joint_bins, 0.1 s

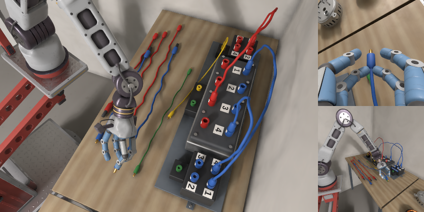R joints 89 28 116 -66 38 -118, 166 -554 101, -56 -27 -78, 1 94 -33, 33, tips 18 -24 147, 18 24 147, -18 10 144, -18 -10 144. Torso joints 361. Base. Camera 30 -827 852, 41 34 -85, 64 -77 1

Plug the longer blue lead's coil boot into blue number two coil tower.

131 127 123 144 121 122 66 128 128 128 128 128 128 128 128 128 128 128 128 128 128 128 128
